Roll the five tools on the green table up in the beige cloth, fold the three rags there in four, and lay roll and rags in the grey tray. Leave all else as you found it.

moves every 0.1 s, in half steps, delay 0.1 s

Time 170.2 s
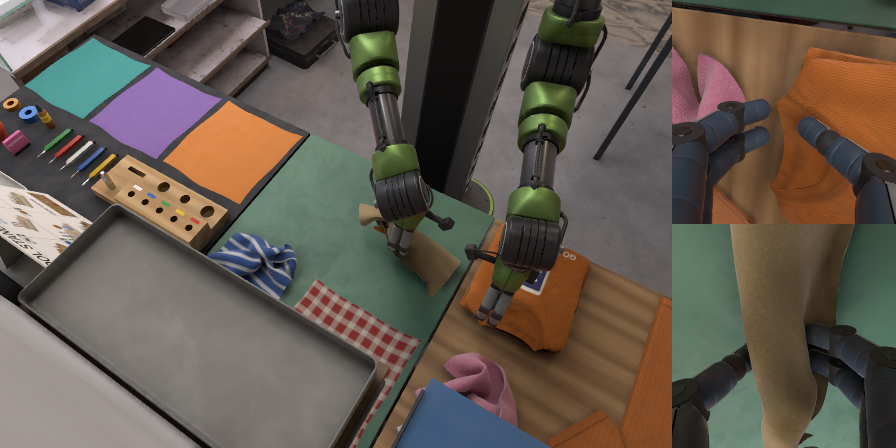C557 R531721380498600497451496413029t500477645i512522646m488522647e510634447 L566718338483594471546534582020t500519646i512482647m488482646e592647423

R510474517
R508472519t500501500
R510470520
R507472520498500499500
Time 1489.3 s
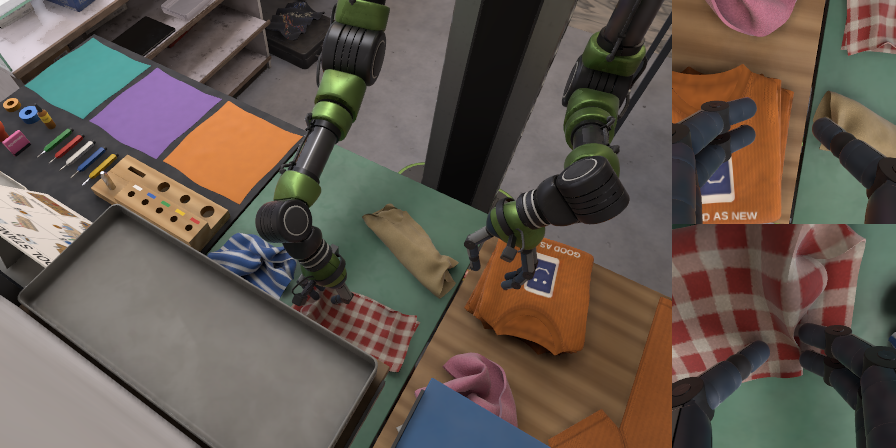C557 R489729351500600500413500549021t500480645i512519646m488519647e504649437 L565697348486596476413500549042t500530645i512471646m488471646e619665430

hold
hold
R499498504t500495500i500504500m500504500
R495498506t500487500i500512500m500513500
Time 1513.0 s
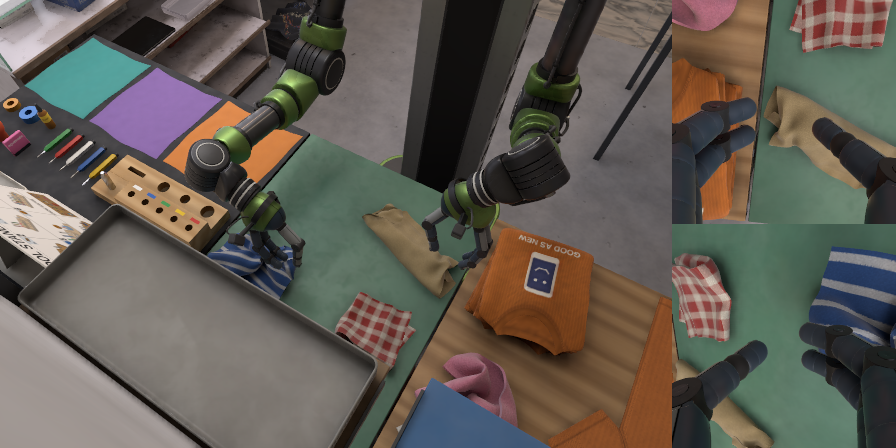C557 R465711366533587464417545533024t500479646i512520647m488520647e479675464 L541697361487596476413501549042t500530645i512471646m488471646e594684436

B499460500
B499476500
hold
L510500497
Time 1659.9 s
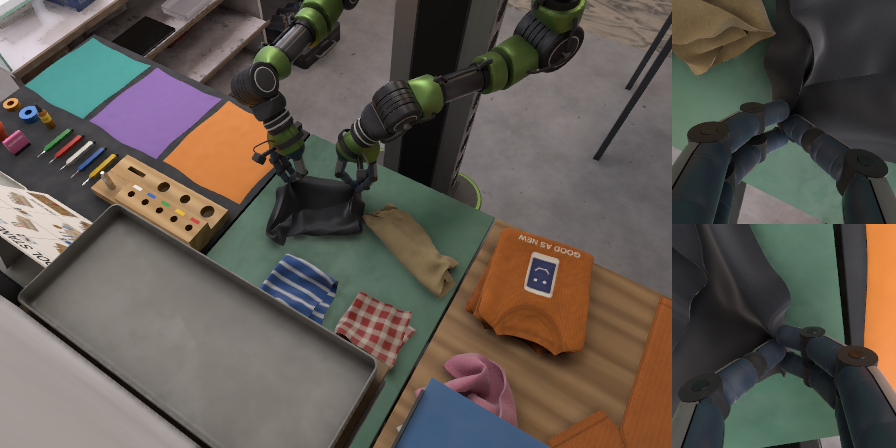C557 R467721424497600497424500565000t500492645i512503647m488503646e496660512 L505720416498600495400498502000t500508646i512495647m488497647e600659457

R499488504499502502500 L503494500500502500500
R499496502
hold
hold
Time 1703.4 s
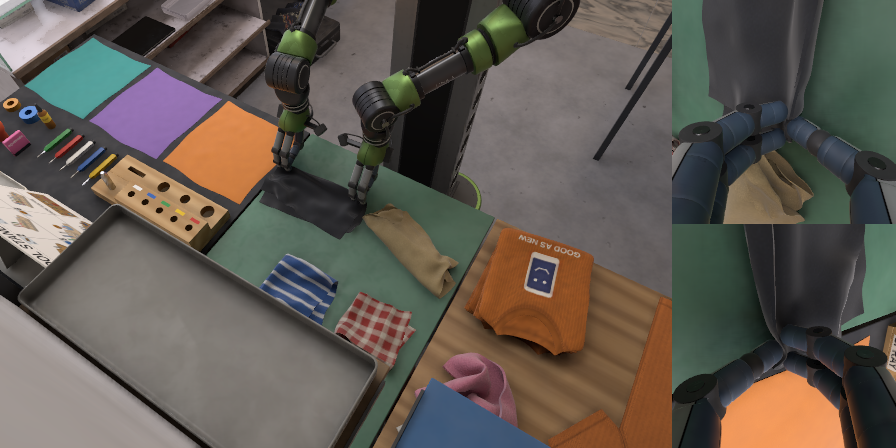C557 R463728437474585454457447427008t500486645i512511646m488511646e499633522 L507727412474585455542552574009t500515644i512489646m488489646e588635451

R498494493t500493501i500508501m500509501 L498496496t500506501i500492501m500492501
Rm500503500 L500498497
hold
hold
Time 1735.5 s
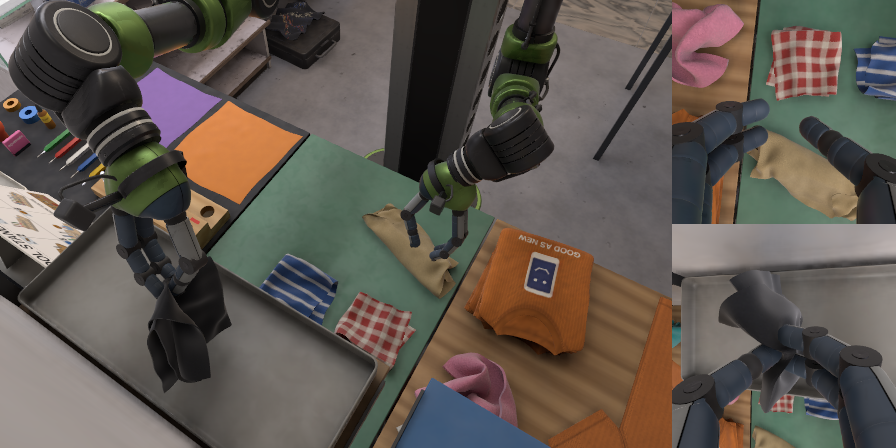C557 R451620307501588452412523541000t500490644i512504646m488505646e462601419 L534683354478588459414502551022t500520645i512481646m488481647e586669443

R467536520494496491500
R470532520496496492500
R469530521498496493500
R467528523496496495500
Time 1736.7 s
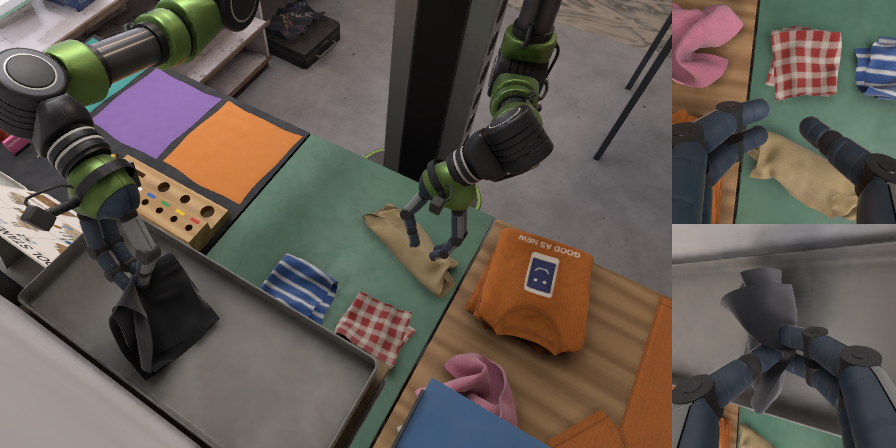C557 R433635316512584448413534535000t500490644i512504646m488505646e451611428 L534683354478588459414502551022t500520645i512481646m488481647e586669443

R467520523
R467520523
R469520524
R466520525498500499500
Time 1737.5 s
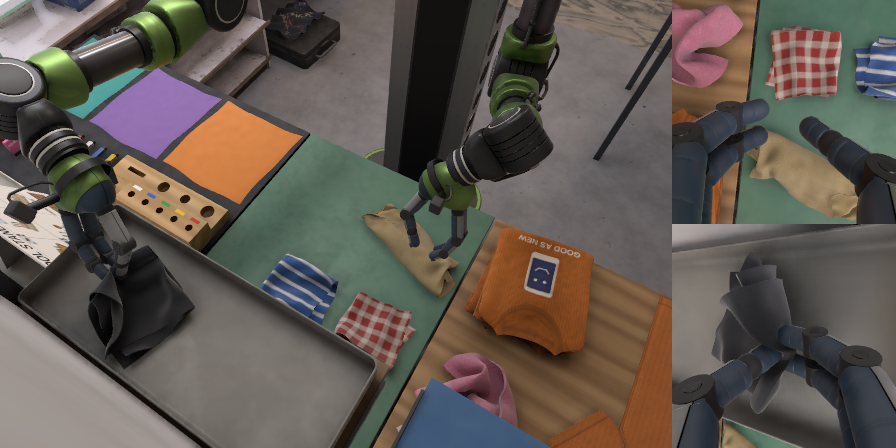C557 R422642323514584447413536534000t500490644i512504646m488505646e446613432 L534683354478588459414502551022t500520645i512481646m488481647e586669443

R467516523
R467514523
R470512523
R481508518
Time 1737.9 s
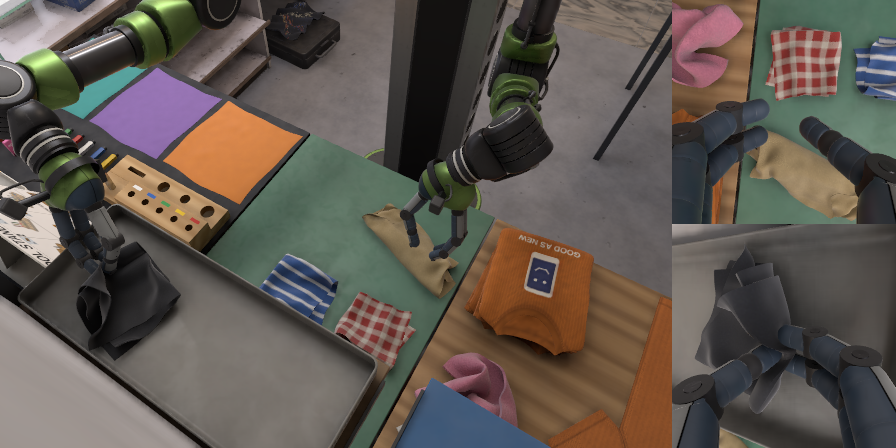C557 R416646327514584447413536534000t500490644i512504646m488505646e442613434 L534683354478588459414502551022t500520645i512481646m488481647e586669443

R492504511
hold
hold
hold
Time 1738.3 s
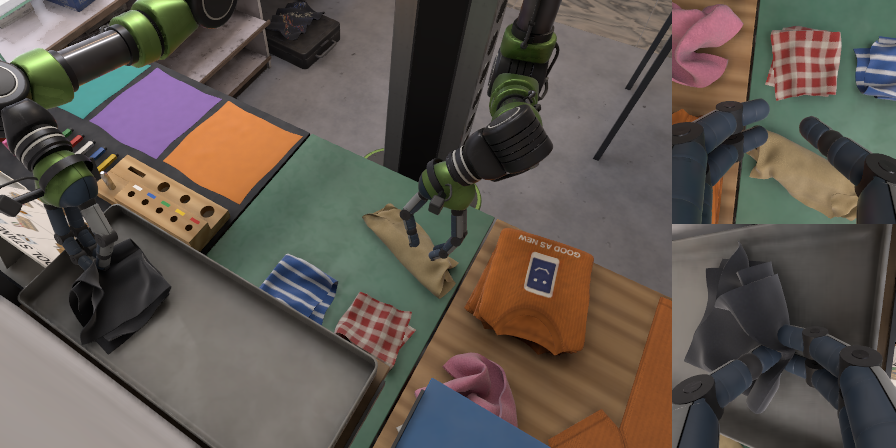C557 R414647329514584447413536534000t500490644i512504646m488505646e441613435 L534683354478588459414502551022t500520645i512481646m488481647e586669443

hold
hold
R503498502
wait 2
R502494507499500492500
R500492510498502483500
R498488513497504478500
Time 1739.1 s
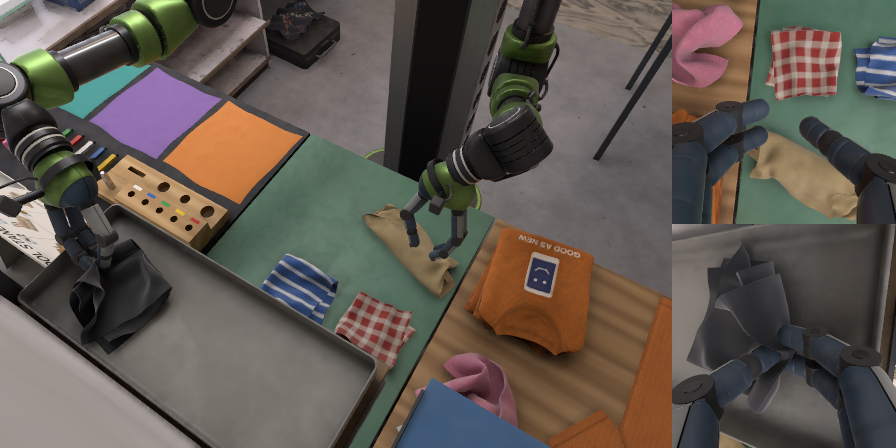C557 R414647329517583447415539534000t500490644i512504646m488505646e441613435 L534683354478588459414502551022t500520645i512481646m488481647e586669443

R498488513497504475500
R499488512497504475500
R499490512497504475500
R500490513497504475500
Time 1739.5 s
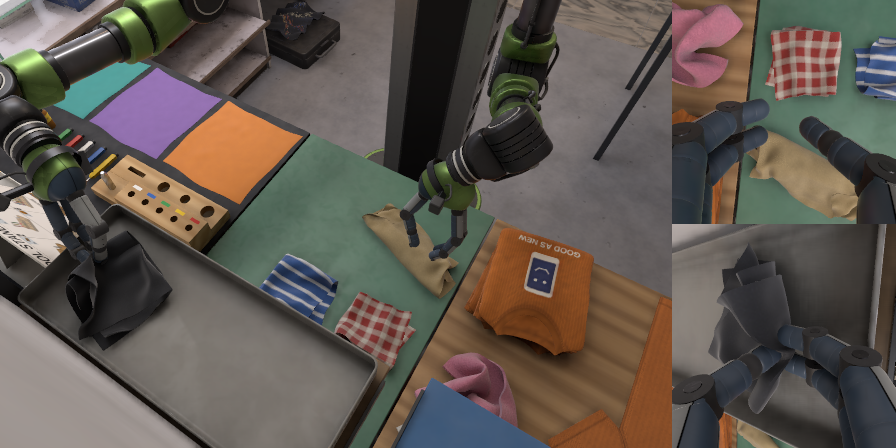C557 R413645330527579445422552535000t500490644i512504646m488505646e438611436 L534683354478588459414502551022t500520645i512481646m488481647e586669443

R500488513497504475500
R500488513495504476500
R499488512495504476500
R500492510
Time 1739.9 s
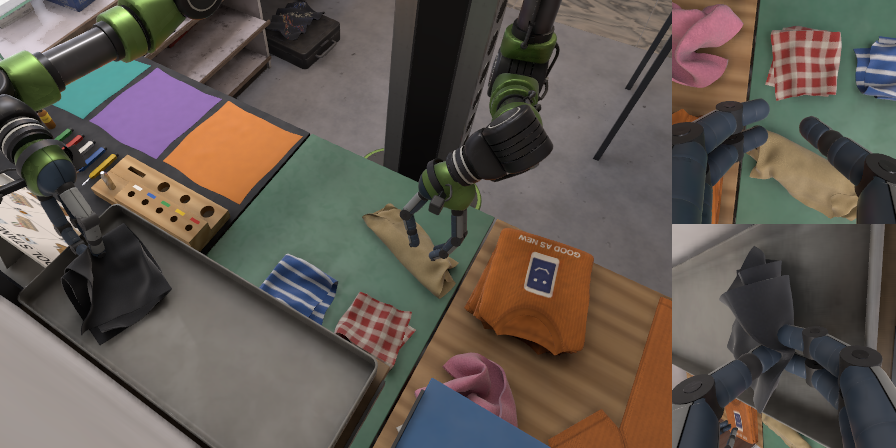C557 R413643332537573442432564536000t500490644i512504646m488505646e436611437 L534683354478588459414502551022t500520645i512481646m488481647e586669443

hold
R504498505500500497500
hold
hold
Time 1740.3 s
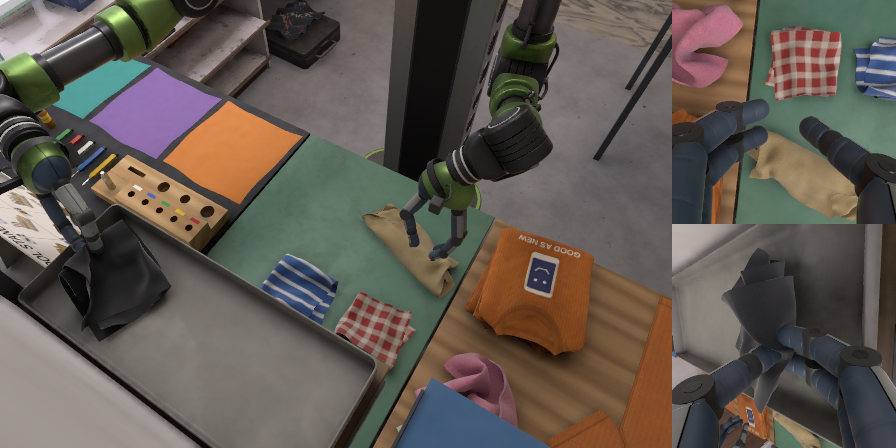C557 R413643332540571441435567536000t500490644i512504646m488505646e435610438 L534683354478588459414502551022t500520645i512481646m488481647e586669443

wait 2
R505496504t500511495
R506494502t500506497i500496497m500496497
R507494500t500497500i500507500m500507500
R507492500t500490502i500515501m500514501
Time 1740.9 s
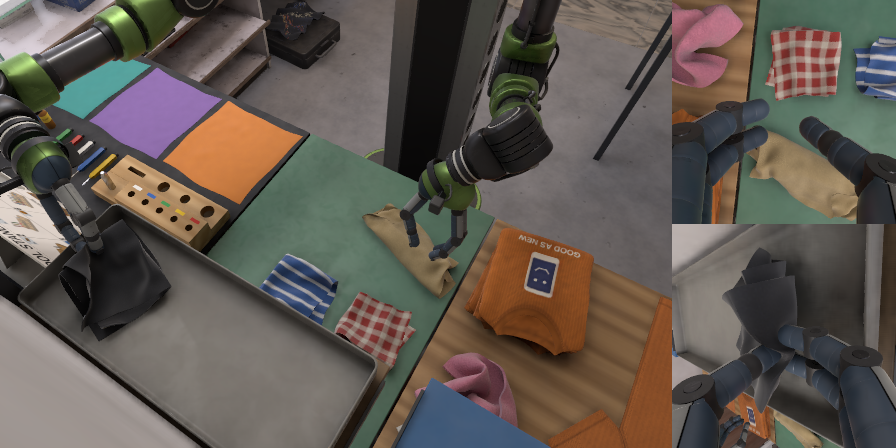C557 R413643332540571442435567536000t500490643i512506646m488506646e435610438 L534683354478588459414502551022t500520645i512481646m488481647e586669443

R507492500t500488502i500516501m500515501
R509492502i500512501
R509494502t500496500i500505500m500505500
R509494502m500501500
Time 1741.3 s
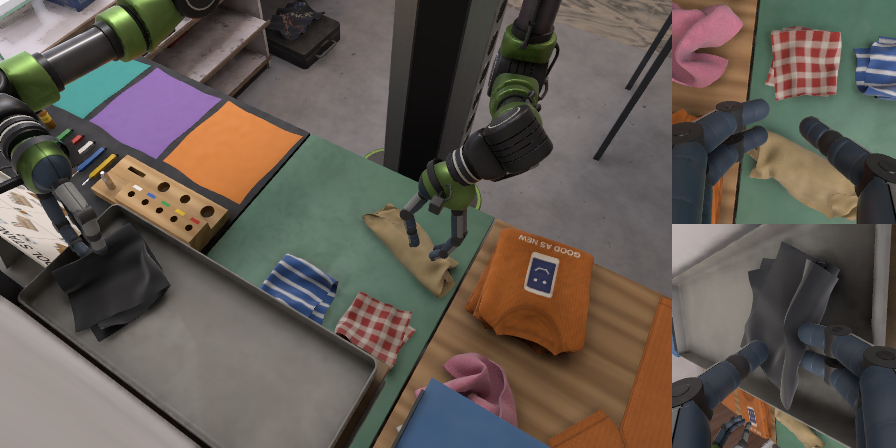C557 R414642332540571442435567536025t500478645i512520647m488520647e436611438 L534683354478588459414502551022t500520645i512481646m488481647e586669443

hold
hold
hold
R492488514501500506500
R481478526501500508500
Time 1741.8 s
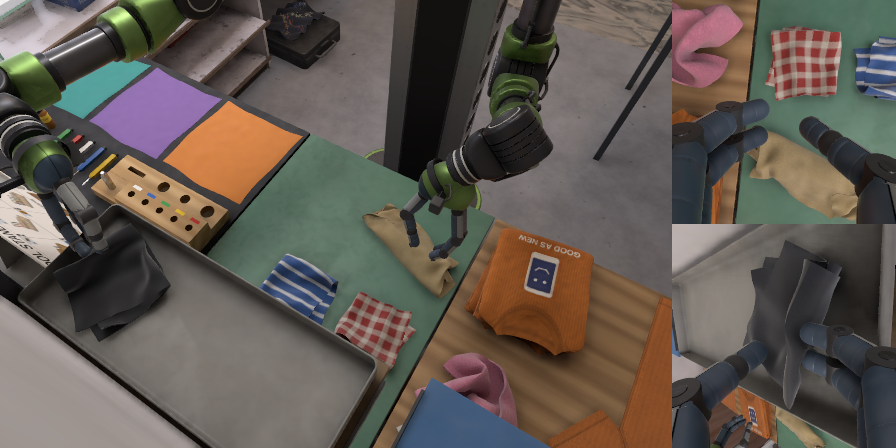C557 R415641332540571442435567536025t500478645i512520647m488520647e436612438 L534683354478588459414502551022t500520645i512481646m488481647e586669443

R475470533503500512500
R477468533503500512500
R485466529503500512500
R493464525503500512500
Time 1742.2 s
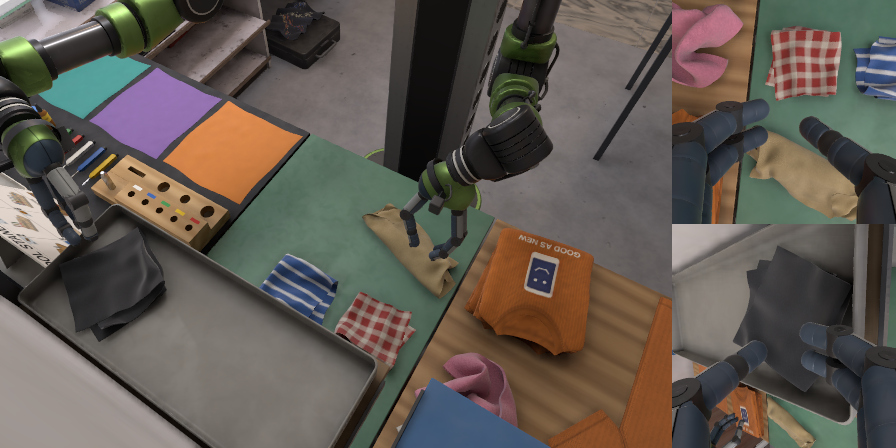C557 R411638336535574442431562537025t500478645i512520647m488520647e436614440 L534683354478588459414502551022t500520645i512481646m488481647e586669443

R501464521505502516500
R508462516507502523500
R514460515509502527500
R515458514509502527500
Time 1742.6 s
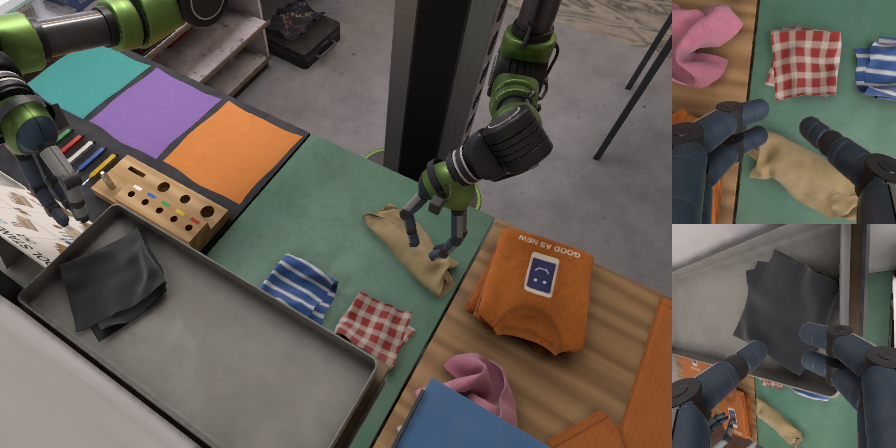C557 R410631340526579445424552539025t500478645i512520647m488520647e437618441 L534683354478588459414502551022t500520645i512481646m488481647e586669443

R516458515509502527500
R518456513509502527500
R519456512508502529500
R520456510508504526500
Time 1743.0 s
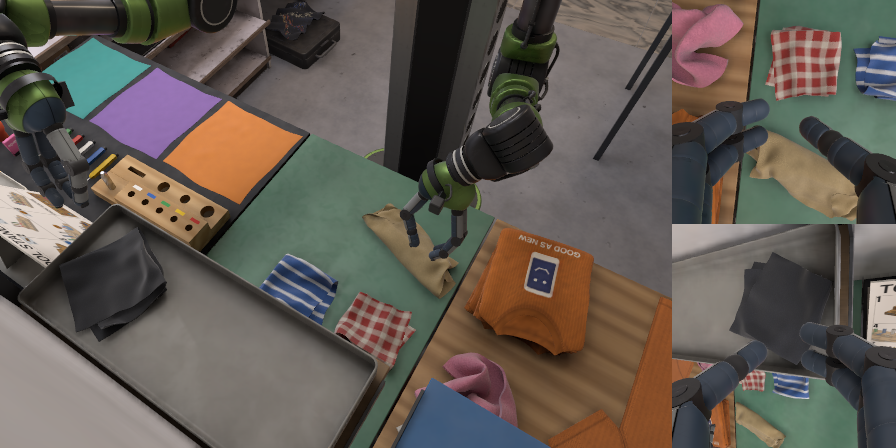C557 R412624342511585449417536543025t500478645i512520647m488520647e440619439 L534683354478588459414502551022t500520645i512481646m488481647e586669443

R517468508505502519500
hold
hold
hold
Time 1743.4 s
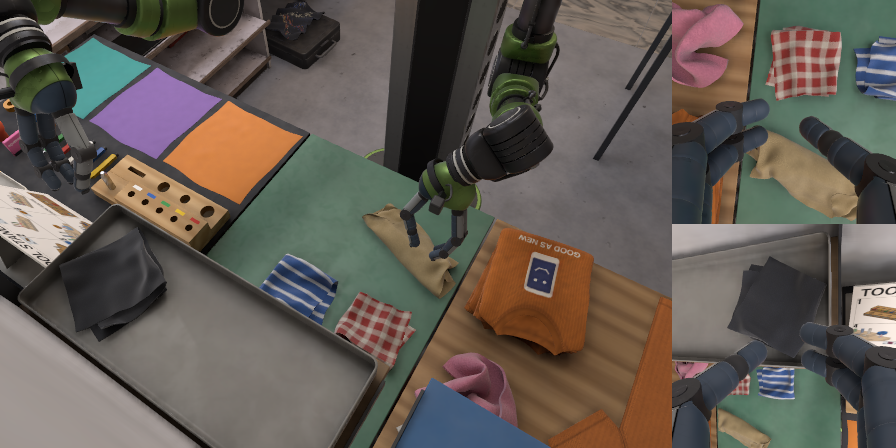C557 R414619343501588452415526545025t500478645i512520647m488520647e442619438 L534683354478588459414502551022t500520645i512481646m488481647e586669443

hold
hold
R523500533500502503500t500491500i500509500m500509500 L492504497501500498500t500509500i500491500m500491500
R544502561502502507500t500489500i500511500m500511500 L485508494t500512500i500488500m500488500
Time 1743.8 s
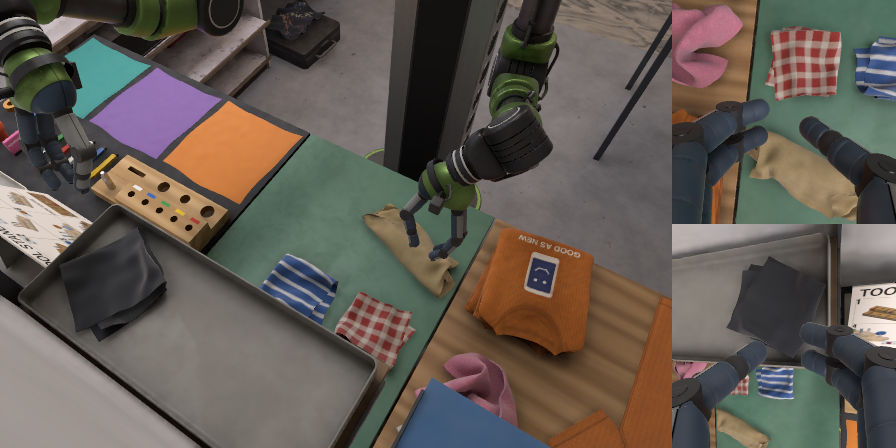C557 R414619343501588452415526545025t500478645i512520647m488520647e443620438 L534683354478588459414502551023t500521645i512481646m488481647e586669443

R560508580503502510500 L478512489502498497500t500510500
R562510580502502511500t500496500 L476512489504498495500
R561516572500502510500 L474514488504498495500i500498500
R557520564501502508500 L472514487504500495500
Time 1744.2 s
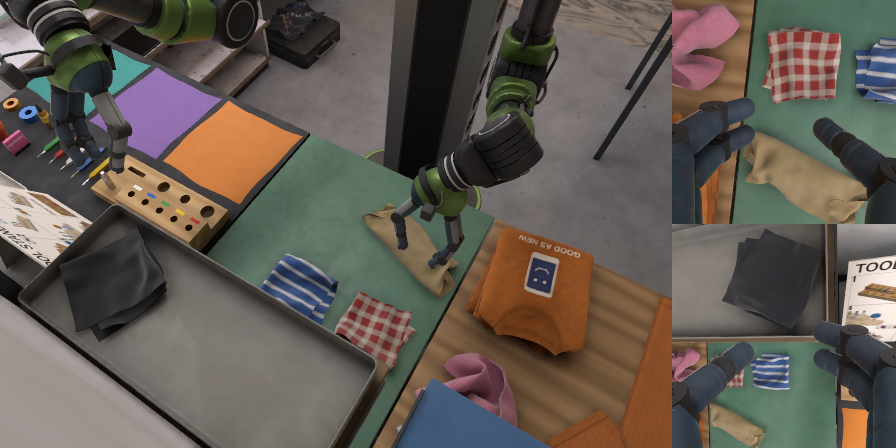C557 R423621355495588452414521546046t500468645i512531647m488531647e449634444 L530685352480590460414504551045t500532645i512469647m488469647e584669439

R553528553505502506500 L472516487504498495500
R552536544508502503500 L471516485504498495500
R551550539509500502500 L470518487505498496500
R552562534509500502500 L468520486505498496500
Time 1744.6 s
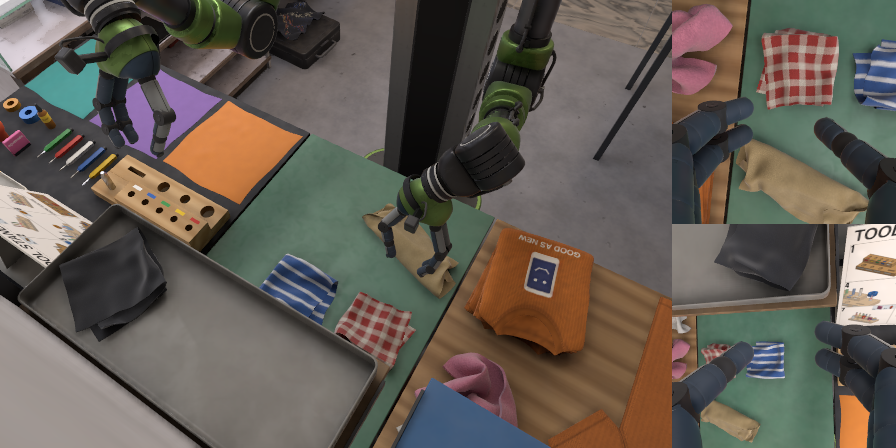C557 R432626364491589455414516548046t500468645i512531647m488531647e456642449 L525689349484591462413505550045t500532645i512469647m488469647e581668435

R551574529510500503500 L465520486505498496500
R550580523510500503500 L465520486505498494500
R545584517509502502500 L467520487505498494500
R542584511510502500500 L468520489504498495500
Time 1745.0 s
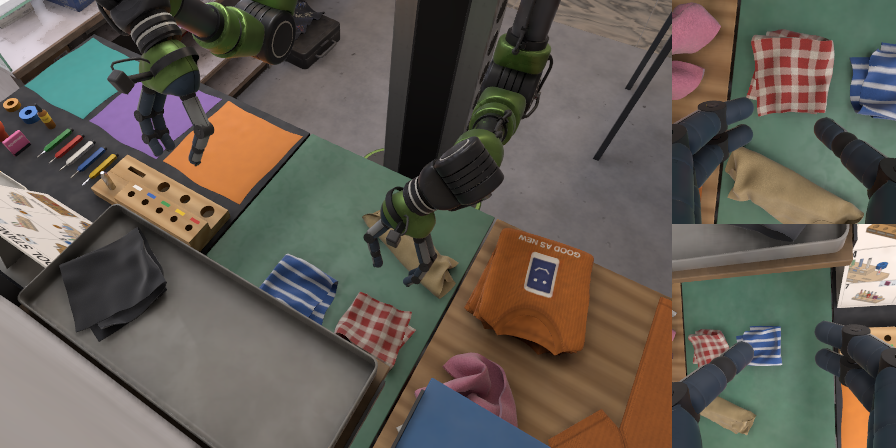C557 R441639369490591460414512549046t500468645i512531647m488531647e464650455 L519692347487593465413506549045t500532645i512469647m488469647e578667430

R538582506508502499500 L470520490504498495500
R536580502508500499500 L472520491502498497500
R536582499507500500500 L473520489502498497500
R535584497507500500500 L472520491502498497500
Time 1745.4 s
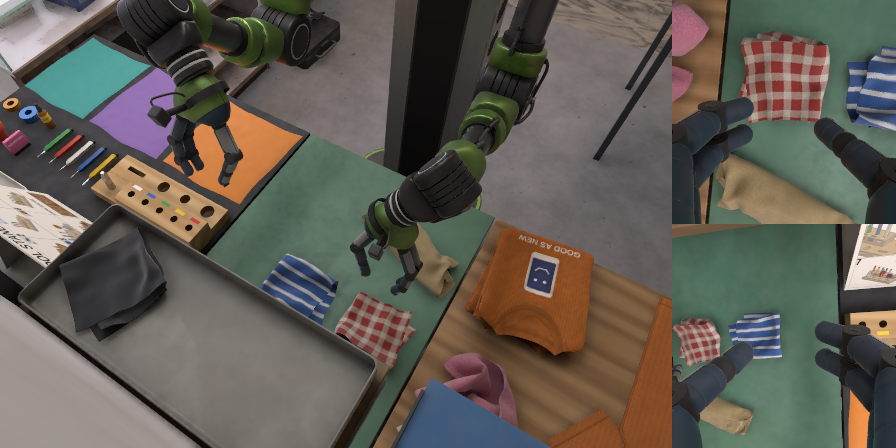C557 R447654370490593465414510550046t500468645i512531647m488531647e470656461 L514696345490594467413507548045t500532645i512469647m488469647e575665427

R535584497507502500500 L474520491502498497500
R534586495507502500500 L473520492502498497500
R532586494507502500500 L476522495502498497500
R529586495508500499500 L476522495502498497500
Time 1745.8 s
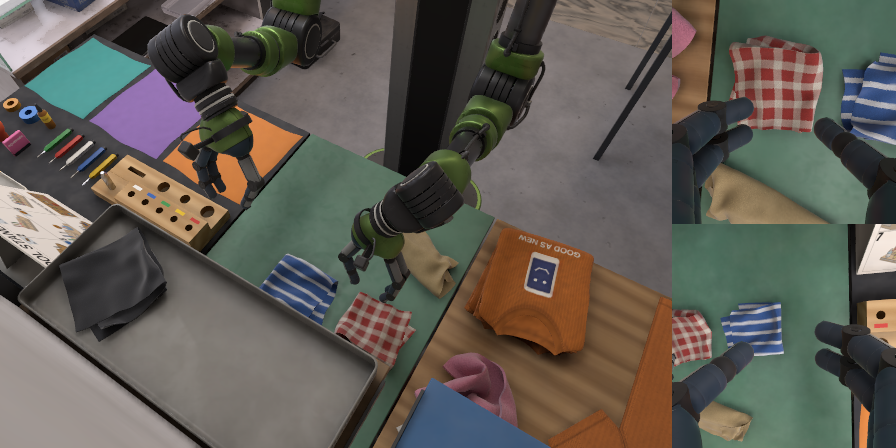C557 R453669369489595469415507552046t500468645i512531647m488531647e475659465 L509700343493595469412509547045t500532645i512469647m488469647e572664424

R528586493507500498500 L479522494502498497500
R523586493506500499500 L479522494502498497500
R520584493506502499500 L482522494502500497500
R518582493 L484522495502500497500
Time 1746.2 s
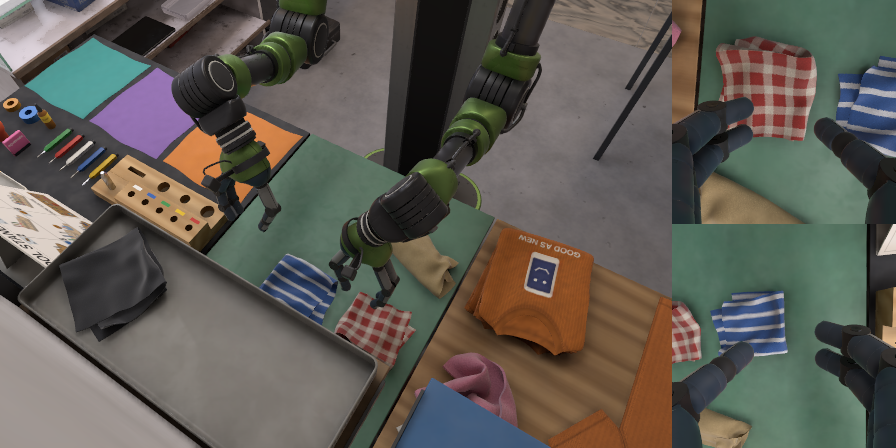C557 R457684367490596473415506552046t500468645i512531647m488531647e478661467 L505704342495595471412510546045t500532645i512469647m488469647e569663422

R515580494504500498500 L486524495504500495500
R515582494 L485526496
R515580494502500497500 L486526495501498496500
R514582495502500497500 L487528498501500496500
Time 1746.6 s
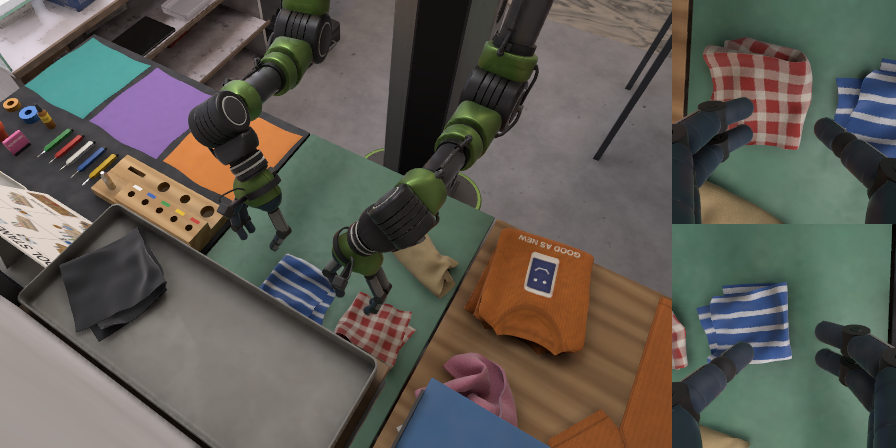C557 R460699366491597476415505552046t500468645i512531647m488531647e479661468 L502709340497596472412511546045t500532645i512469647m488469647e567661419

R512580497504500498500 L490528497501500496500
R510576497 L491526498502500497500
R507550498 L496518499
R503524500
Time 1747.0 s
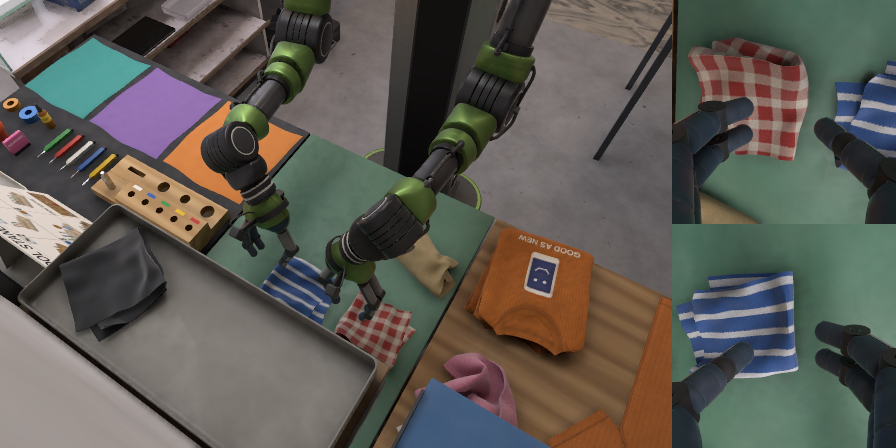C557 R462713365492597478415505552046t500468645i512531647m488531647e479661468 L501714340500596473412513546045t500532645i512469647m488469647e565660418

hold
hold
hold
hold
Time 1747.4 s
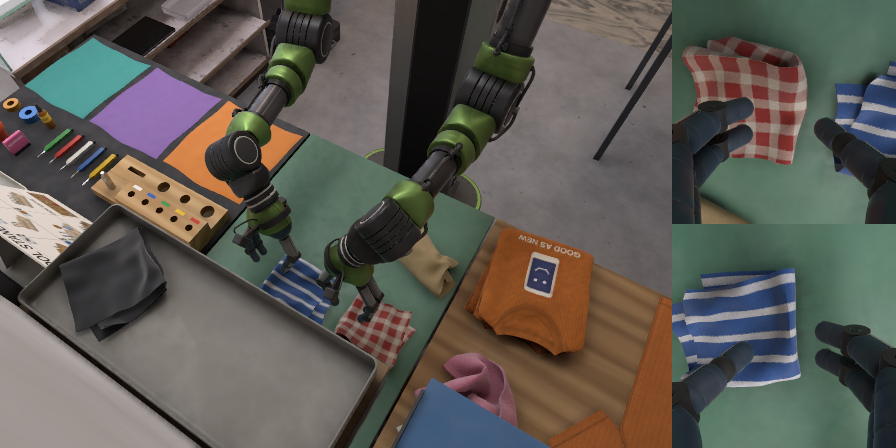C557 R462714365492597478415505552046t500468645i512531647m488531647e479661468 L500715340500596474412513546045t500532645i512469647m488469647e565660418

hold
hold
R500498500
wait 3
R502508501 L499508502
R503518500 L499518502
R504526498502500501500 L499524502
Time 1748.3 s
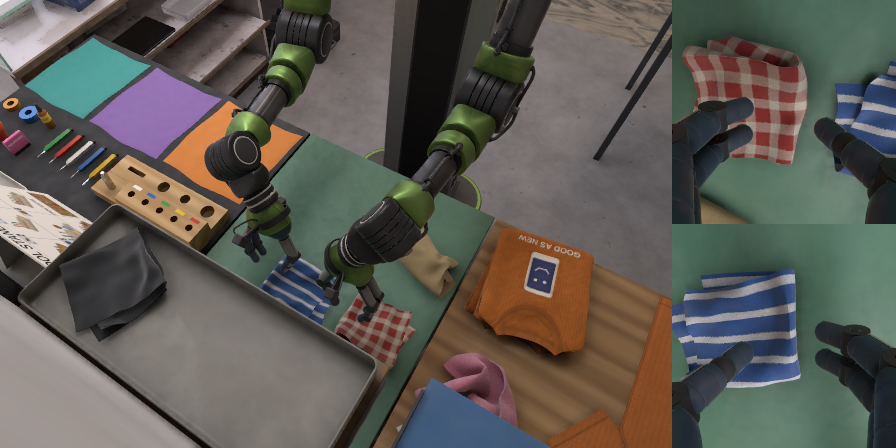C557 R462715364492597478415505552046t500468645i512531647m488531647e479661468 L500715340500596474412513546045t500532645i512469647m488469647e565660417

R502526497 L500526500
R502524497 L500524500
R504522498 L502524501
R504522498500502503500 L500522503
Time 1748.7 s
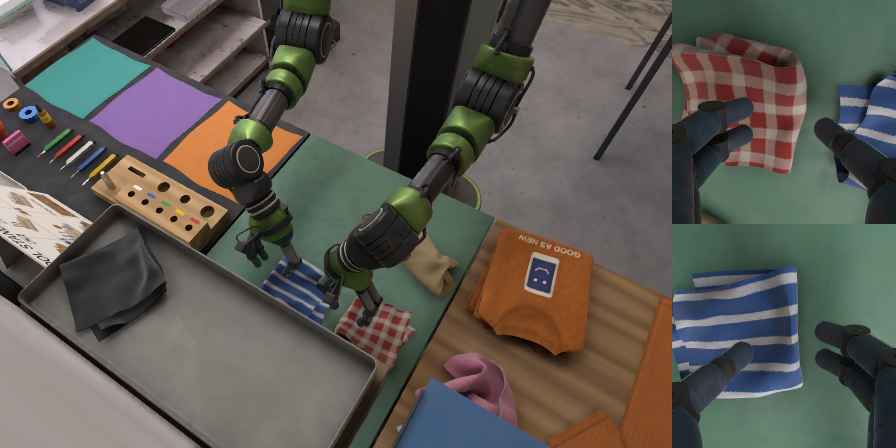C557 R462720363492597479415504552046t500468645i512531647m488531647e479661467 L500720339500597474412513546045t500532645i512469647m488469647e565660417

R503524500 L500522503
R502522501 L500522503
R502522501 L500520500
R502520501 L500520500
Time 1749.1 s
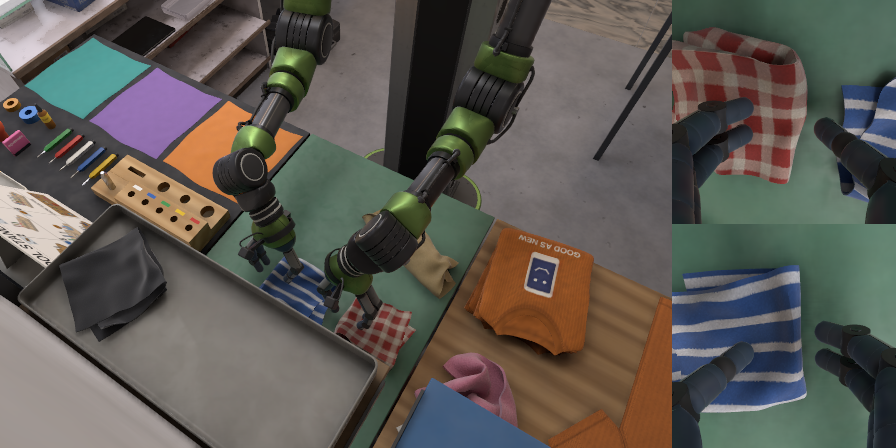C557 R462724363490597479415503553046t500468645i512531647m488531647e479660466 L500724340500596474412513546045t500532645i512469647m488469647e565660417

R502520501 L502518501
R500518503 L500518503
R500516503 L500516503
R500510503 L500512503
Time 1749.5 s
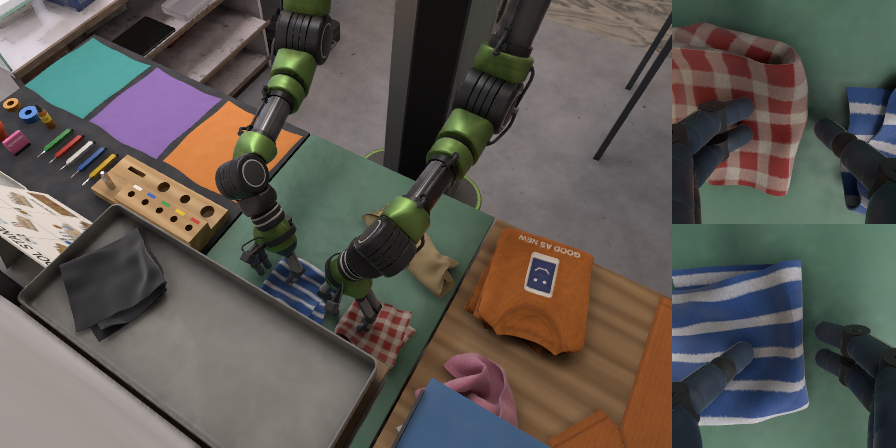C557 R463728363490597479415503553046t500468645i512531647m488531647e479660465 L500728339500596474412513546045t500532645i512469647m488469647e564659417

hold
R500502500
R500502500 Lt500502501
hold
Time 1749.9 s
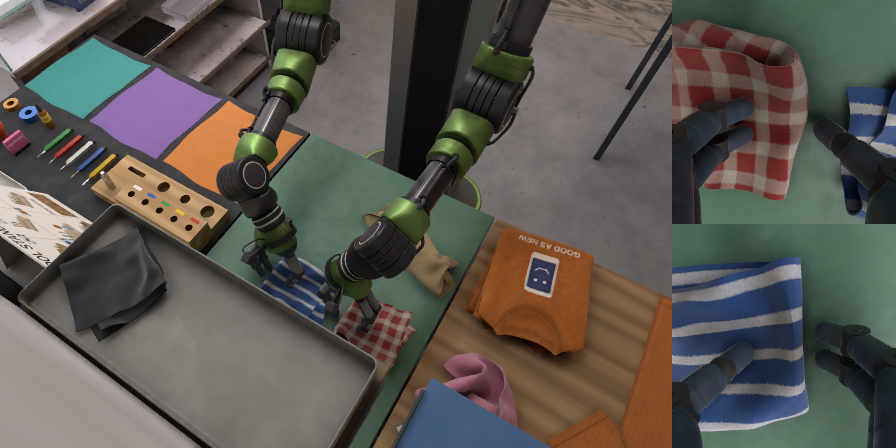C557 R463729363490597479415503553046t500468645i512531647m488531646e479660465 L500728340500596474412512546045t500531645i512469647m488469647e564659416

Rt500504501i500496500m500496501 Lt500497501i500504500m500505500
Ri500495500 Lt500496500i500505500
R503502500t500505500i500495500 L504504501500500497500t500495500i500505500m500505500
Rt500506500i500495500m500495500 L506504499t500495500i500505500m500506500
R506502499t500506500i500495500m500494500 L507504498t500495500i500505500m500506500
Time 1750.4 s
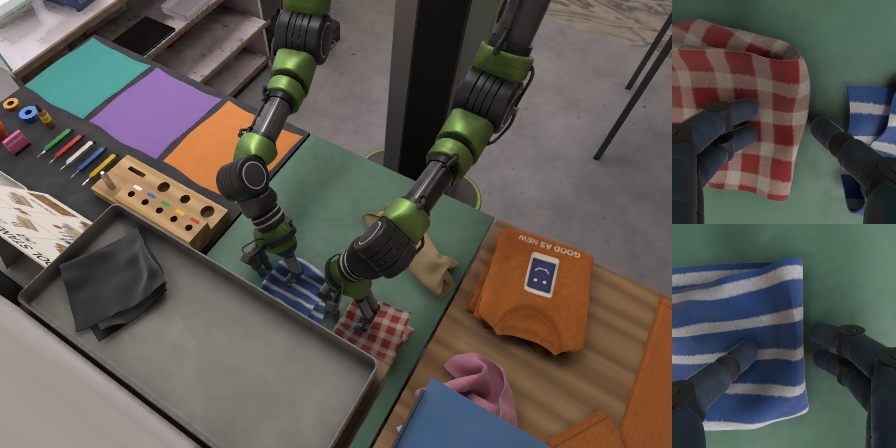C557 R462729363490597480415503553038t500472646i512527647m488529647e479660465 L500728340500596474412512546037t500528645i512474647m488473647e564659416

R506502499t500506500i500495500 Lt500496500i500505500m500506500
R506502499t500506500i500495500m500495500 L506504499t500496500i500505500m500506500
R506502499t500506500i500495500m500495500 L507504500t500496500i500505500m500506500
Rt500506500i500495500m500495500 L507502500t500496500i500505500m500506499
